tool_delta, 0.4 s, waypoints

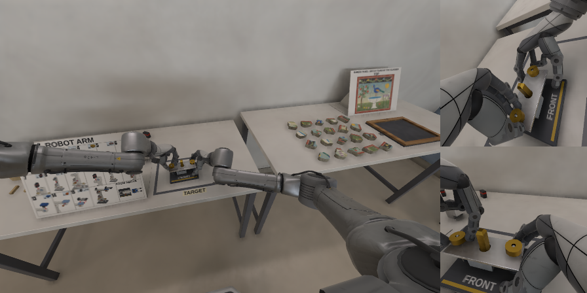R -140 609 533, -57 81 -9, -20 -4 98, 63, tips 12 13 134, 25 92 136, 7 92 135, -11 43 70. L -235 564 509, 0 100 0, -50 0 -87, 21, tips 15 -32 134, 26 -70 136, 7 -68 136, -11 -44 66. Base. Camera 639, 0 66 75, 100 0 0

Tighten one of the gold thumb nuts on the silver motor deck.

R494499506499499500504t499497501i500500500m499499500r500500499 L500500501500501404507t499503500i500497499m500496499r500500500 B500500500
